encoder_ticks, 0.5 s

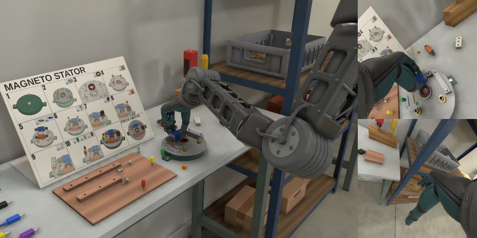R joints 77 31 -103 131 33 -91 103, 384 -29 169, 0 0 -100, 100 1 0, 96, tips 15 -12 123, 21 106 124, 4 106 125, -13 107 122. L joints -18 29 21 109 17 -63 26, 425 526 51, 1 1 -100, -85 -52 -2, 20, tips 15 -29 124, 23 -64 125, 6 -64 125, -11 -43 56. Torso joints 468. Base. Camera -501 780 529, 88 -25 -41, -27 -96 1
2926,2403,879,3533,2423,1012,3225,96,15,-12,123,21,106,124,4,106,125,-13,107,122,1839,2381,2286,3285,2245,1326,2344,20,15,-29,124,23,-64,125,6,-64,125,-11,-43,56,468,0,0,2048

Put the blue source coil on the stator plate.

2926,2403,879,3533,2423,1012,3225,96,15,-12,123,21,106,124,4,106,125,-13,107,122,1840,2381,2285,3284,2244,1326,2344,23,14,-27,124,23,-67,125,6,-66,125,-11,-43,55,468,0,0,2048
